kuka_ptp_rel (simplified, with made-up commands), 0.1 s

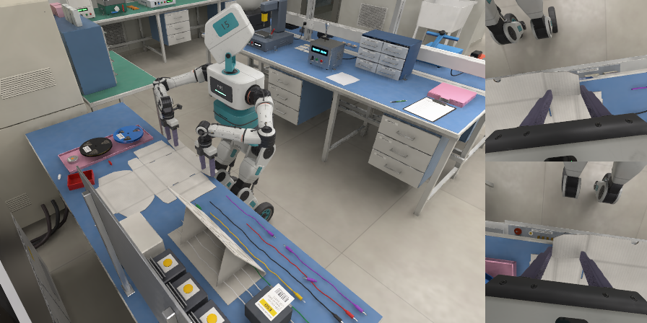R joints 77 31 -78 104 80 -99 71, 434 -115 837, 0 -1 -100, 0 100 -1, 71. L joints 81 53 -82 109 84 -93 56, 435 245 837, 0 1 -100, -1 100 1, 71. Torso joints 293. Base. Camera 1126 1333 1909, -51 -60 -62, -76 65 0

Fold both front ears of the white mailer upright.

R: PTP_REL {A1 -0.13, A2 0.82, A3 0.41, A4 0.49, A5 0.17, A6 0.24, A7 -0.34}
R: GRIP(69.8)
L: PTP_REL {A1 -0.12, A2 0.80, A3 0.44, A4 -0.03, A5 0.46, A6 0.27, A7 -0.94}
L: GRIP(69.9)
